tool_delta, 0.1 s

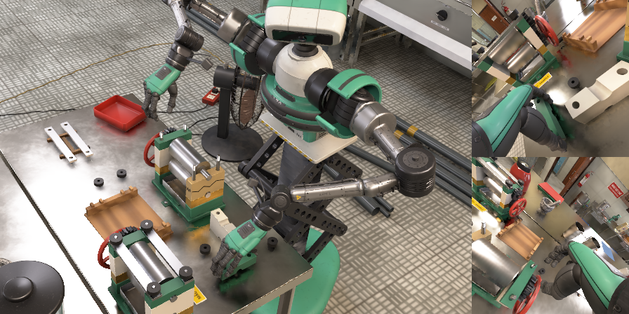R -140 942 1370, 0 100 0, -74 0 -67, 36, tips 15 21 124, 23 72 125, 6 72 125, -10 40 66, -21 39 59. L 84 1155 1025, 1 100 1, 87 -1 49, 91, tips 14 9 124, 20 -83 127, 4 -112 123, -12 -111 120, -28 -95 107. Base. Camera 1183, 5 62 78, 100 -7 0

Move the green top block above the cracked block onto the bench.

R535481509500500498501t499500500i500499500m500499500r500500500l500500500 L499500513501500500485t497474503i500500500m501523502r501508502 B500500500
